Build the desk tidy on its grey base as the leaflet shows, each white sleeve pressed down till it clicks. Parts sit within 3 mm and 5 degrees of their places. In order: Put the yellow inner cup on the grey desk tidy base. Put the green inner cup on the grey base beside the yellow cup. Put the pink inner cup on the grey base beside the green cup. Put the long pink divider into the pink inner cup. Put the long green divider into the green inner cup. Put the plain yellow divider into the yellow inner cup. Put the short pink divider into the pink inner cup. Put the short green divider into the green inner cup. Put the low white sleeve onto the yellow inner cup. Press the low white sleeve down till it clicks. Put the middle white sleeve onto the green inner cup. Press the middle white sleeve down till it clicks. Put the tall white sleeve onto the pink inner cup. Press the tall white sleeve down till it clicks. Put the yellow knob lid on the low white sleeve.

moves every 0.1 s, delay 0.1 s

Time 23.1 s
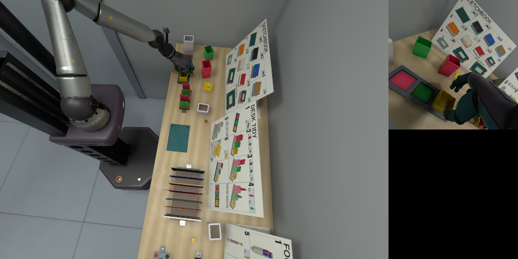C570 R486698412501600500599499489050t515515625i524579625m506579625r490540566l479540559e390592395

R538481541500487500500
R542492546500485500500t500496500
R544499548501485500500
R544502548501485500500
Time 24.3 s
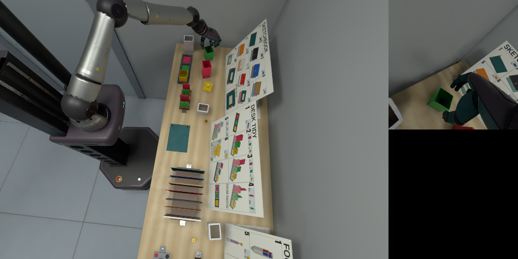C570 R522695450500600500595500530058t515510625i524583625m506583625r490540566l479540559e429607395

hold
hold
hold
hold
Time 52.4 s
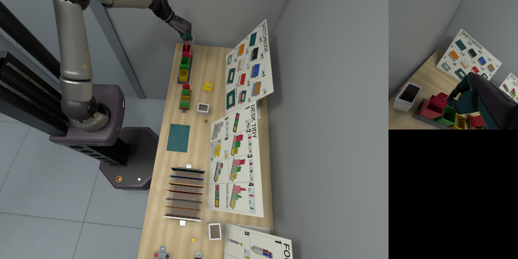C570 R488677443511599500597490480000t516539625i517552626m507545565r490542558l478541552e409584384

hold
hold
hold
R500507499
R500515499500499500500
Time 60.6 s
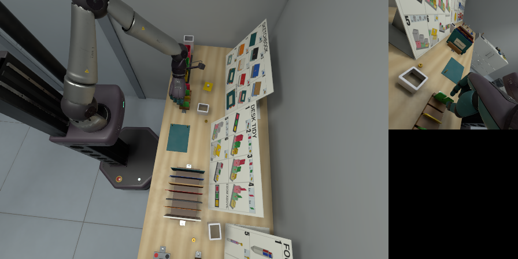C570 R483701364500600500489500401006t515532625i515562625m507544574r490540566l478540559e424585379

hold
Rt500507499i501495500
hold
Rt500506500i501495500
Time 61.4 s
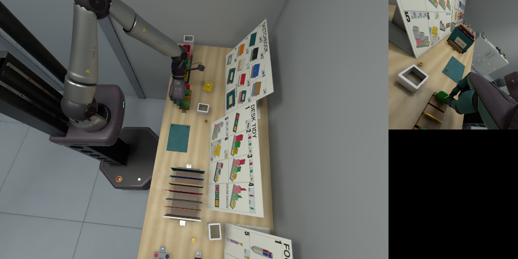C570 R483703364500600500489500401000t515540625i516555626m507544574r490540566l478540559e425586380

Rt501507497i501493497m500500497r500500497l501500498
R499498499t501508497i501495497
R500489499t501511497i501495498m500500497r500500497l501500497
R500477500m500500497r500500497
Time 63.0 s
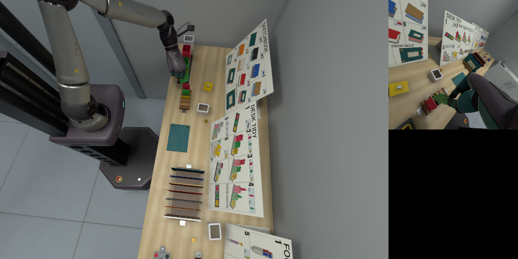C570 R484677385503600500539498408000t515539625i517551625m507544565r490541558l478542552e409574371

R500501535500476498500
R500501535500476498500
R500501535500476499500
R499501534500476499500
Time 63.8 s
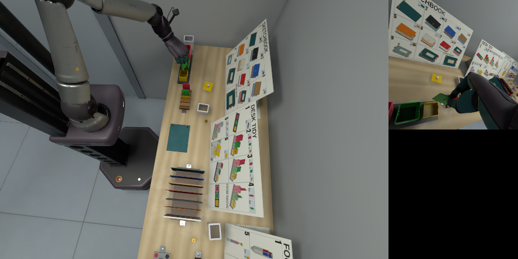C570 R485678409506600501581496441000t515539625i517551625m507544565r490541558l478542552e406575373

R500502534500476498500
R500503532500478498500
R500509525501482499500
R499514518501487499500t503511496i500496498m500501499r499501499
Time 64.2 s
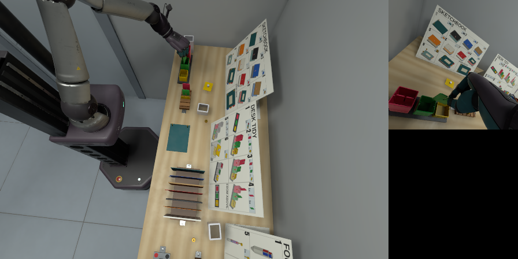C570 R486679420508600503593494465000t515539625i517551625m507544565r490541558l478542552e406576375

R499514510
R499510504500496500500
hold
hold
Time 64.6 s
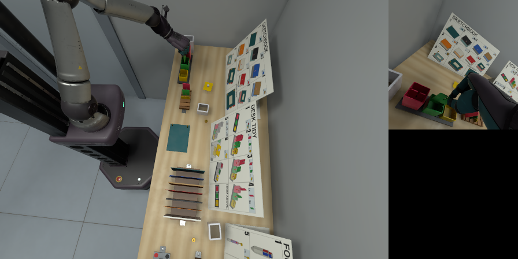C570 R486683425508600504597493476000t515539625i517551625m507545564r490542557l478542552e406578377

hold
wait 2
R500501499501500501500
R501502498503499503500
R502503498503499504500
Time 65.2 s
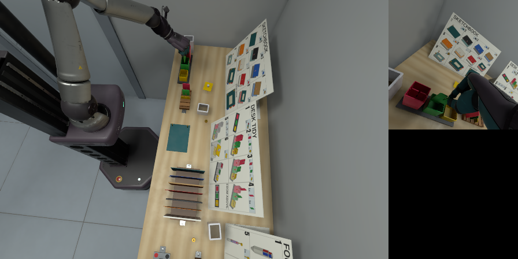C570 R486684425507600504597494476000t515539625i517551625m507545564r489542557l478542552e407578377

R502503498503499505500
R501504499
R500505499
R500504497
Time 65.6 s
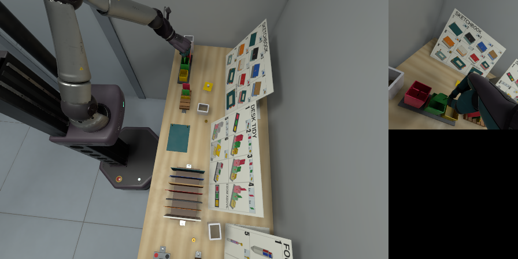C570 R486686425502600507597500477000t515539625i517551625m507545564r489542557l478542552e410578376

R499503496
R499502498499500500500
R499503501497500501500
R500504502496500501500
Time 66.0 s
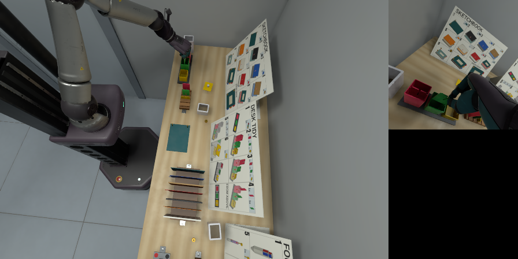C570 R486687424502600507597500477000t515539625i517551625m507545564r489542557l478542552e410578376

R500505502496500500500
R500505501497500500500
R499504502
hold
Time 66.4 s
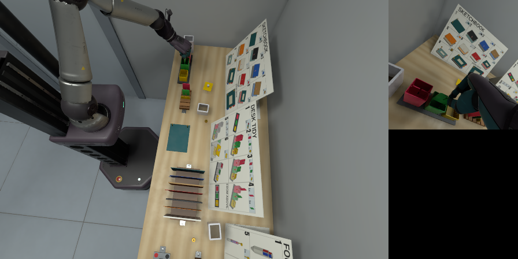C570 R487688425501600503597500477000t515539625i517551625m507545564r489542557l478542552e411580378

hold
hold
hold
hold
R499507499
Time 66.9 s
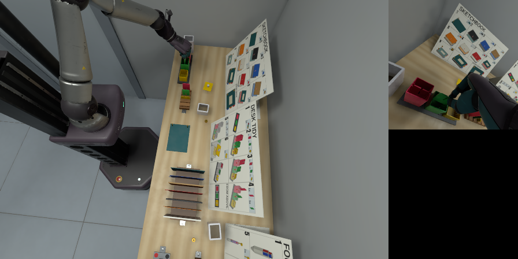C570 R487689426501600502597499477000t515539625i517551625m507545564r489542557l478542552e411580379

R499514499
R499522499
R499525499
R499523498
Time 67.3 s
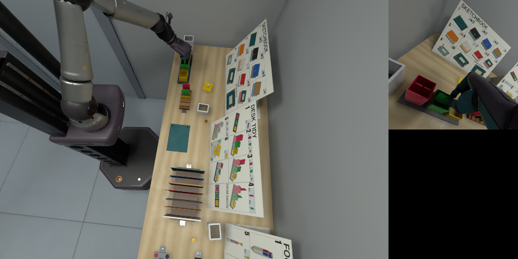C570 R487694426501600502597500477000t515539625i517551625m507545564r489542557l478542552e412582381

R499518498t502509498i501497499
R499511499t500503499i500499500
R499505499t500499500i500501501
Rt500497500i499503501
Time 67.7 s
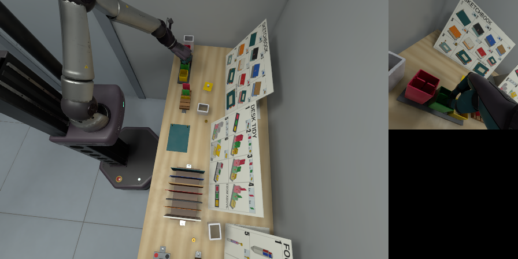C570 R487700425501600502597499477000t515538625i517552626m507545564r489542557l478542552e412586385

Rt500495500i499505501
Rt501495499i499508500m500499504r500499504l500499502
Rt500499499i499505499m500499507l501498505
Ri500502499m500499507l500499503
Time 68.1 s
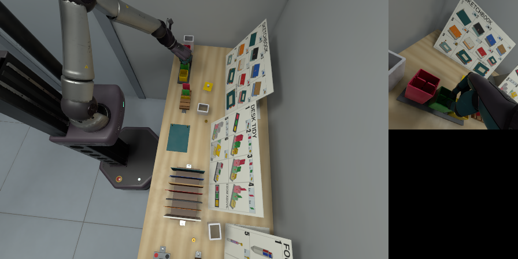C570 R487700425501600502597499477000t515535624i516556626m507544566r490541559l478541554e412586385

Rm500500505r500500502l500500503
Rm499500504r500499505l501499504
Rt500503500i500496499m499500501r500499504l501499503
Rt501506499i501493498m500500497r500500499l501500499
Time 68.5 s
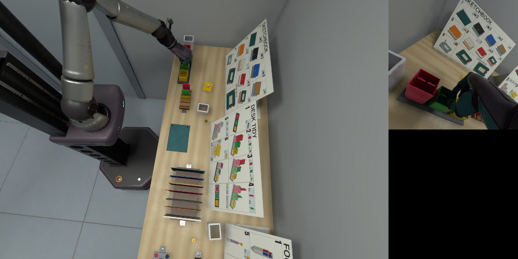C570 R486700425501600502597499477000t515536624i516556625m506544574r490540565l479539559e412586385

hold
Rt500498501i500504501m500500502r500500502l500500501
Ri499506501r500500502l500500502
R500494499t499497501i499506501m500500502r500500502
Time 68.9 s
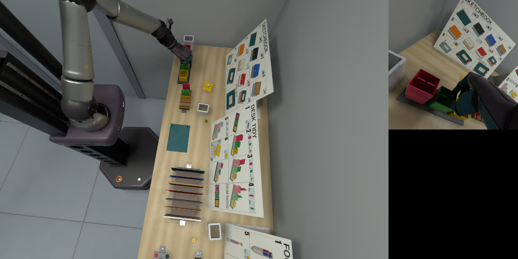C570 R487700425501600502597499477000t515537624i517555625m506544573r490540564l479539558e412586385

R500484499t500499500i500502500m500500501r500500501l500500501e502492491
R500475495499503501500e503487485
R501471487499509503500i500499500
R503474479499515506500t500499500i499501500
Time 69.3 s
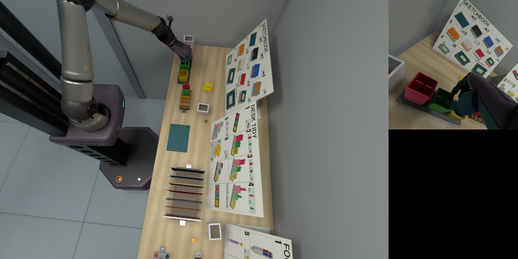C570 R487695425501600502597500476000t515536624i516558625m506544574r490540566l478539560e412584383

R503483474499519508500
R504490471499521509500
R504495471499522509500
R504496470499522509500
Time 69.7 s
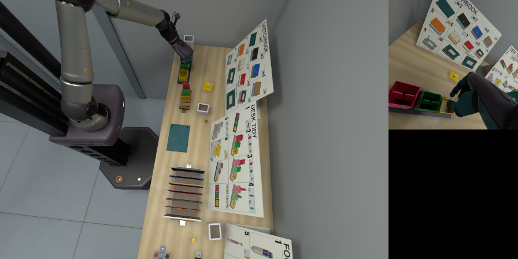C570 R488690417493600502589507456001t515535625i516559625m506544575r490540566l478539560e415580378

R504497470499522509500
R504497469499522509500
R504498469499522509500
R504497469499522509500
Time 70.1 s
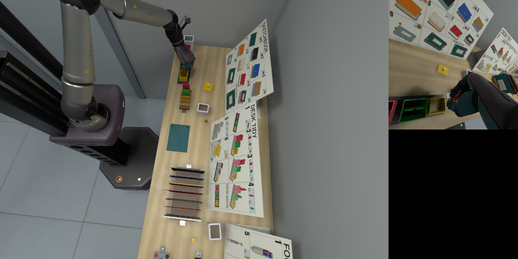C570 R489689407483599504575515435002t515535625i516559625m506544575r490540566l478539560e420580375

R504497469499522509500
R503497469498522509500
R503498469498522509500
R503498469499522509500
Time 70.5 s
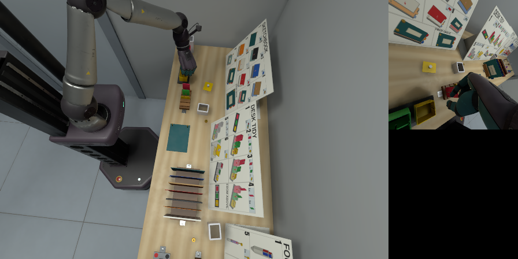C570 R490688398475597508554521419002t515535625i516559625m506544575r490540566l478539560e424581373

R504498469499522509500
R504499469499522509500
R504500469499522509500
R504503469499522509500
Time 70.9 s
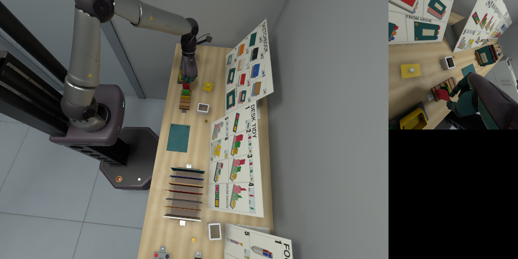C570 R491688387468593515527524407002t515535625i516559625m506544575r490540566l478539560e431583371

R503508469499523509500
R503517469499522509500
R503528471499521509500
R502535476499517507500
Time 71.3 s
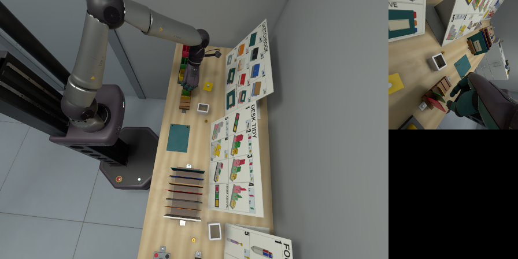C570 R492691379463590522504525403002t515535625i516559625m506544575r490540566l478539560e437586369

R501536484500511505500
R500528491500506502500
R499518496
R499509498
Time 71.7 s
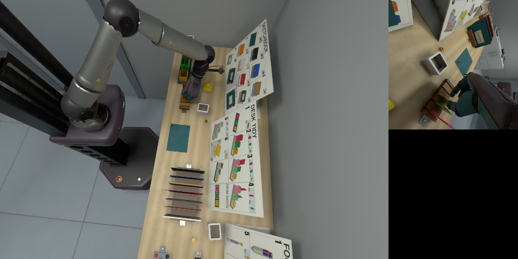C570 R492702374462588526490524404002t515535625i516559625m506544575r490540566l478539560e445593369

hold
hold
hold
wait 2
R498506500
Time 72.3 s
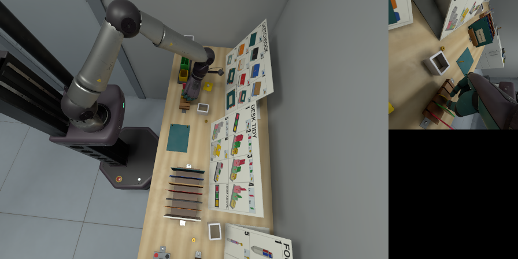C570 R492704374462589526490524404002t515535625i516559625m506544575r490540566l478539560e446594369

R497512500
R497518500
R498518499
R498513499
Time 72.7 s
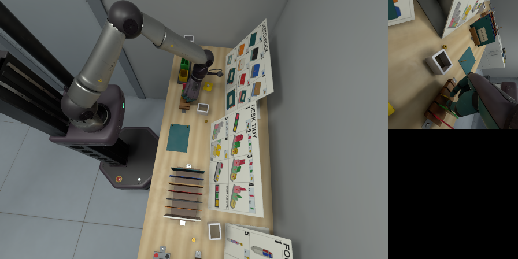C570 R492708374462589526490524404002t515535625i516559625m506544575r490540566l478539560e447595370

R499507499
hold
Rt500506500i500496501
hold
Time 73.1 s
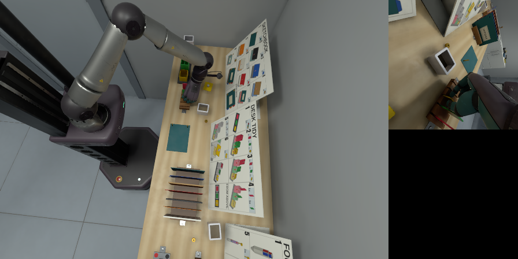C570 R492711374462589526490524404001t515535625i516559625m506544575r490540566l478539560e448597371

Rt500506500i501494500
Rt500502499i501496499
R499498499t500506497i501493497m500500498r500500499l501500498
R499489499t501507497i501492497m500500497r500500497
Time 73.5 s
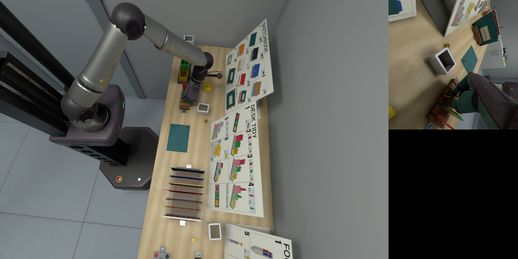C570 R492711374462589526490524404000t515539625i516554626m506544574r490540566l478539560e448597371

R499476499t501508497m500500497l501500497
R499459501500498499500t501507498m500500497r500500497
R498446504499496499500m500500497r500500497l501500498
R497443510498490498500m500500497l500500498
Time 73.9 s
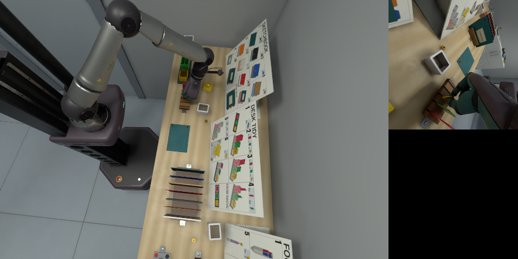C570 R492702374462589526491524403000t515540624i516553626m506544570r490540562l479539557e446594370

R496447517497484497500m500500497r500500497l500500498
R495460522497479496500
R495472524496477496500m500500497r500501498l500501498
R495483525496476495500
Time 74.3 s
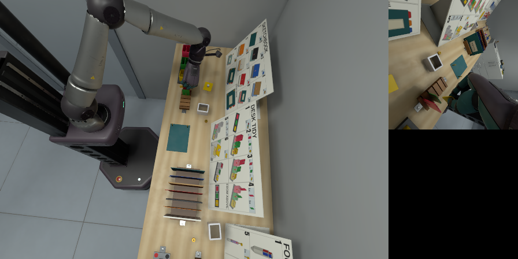C570 R491687379461591516509521403000t515540624i516554626m506544567r490540559l479539554e437586369

R495490525496476495500
R494495526496476495500m500501499r500501499l500501499
R493499526496476495500
R493502526496476495500
